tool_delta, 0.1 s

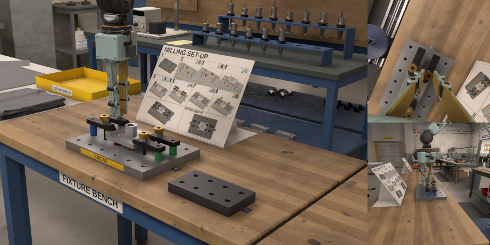R -204 464 1527, 0 100 0, 42 0 91, 29. Camera 1436, 0 32 95, 100 -1 0

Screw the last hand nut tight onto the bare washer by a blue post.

R500499500500500541471
